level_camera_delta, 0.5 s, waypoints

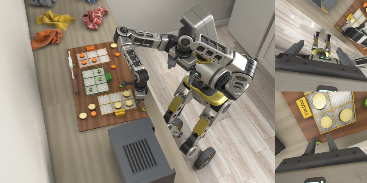R -9 1261 948, -12 99 -2, -12 0 99, 36. L 178 901 826, 0 100 0, -64 0 77, 110. Base. Camera 1330, 0 78 63, 100 0 0

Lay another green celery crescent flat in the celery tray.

R543516481499490509500 L500500500 B500500500
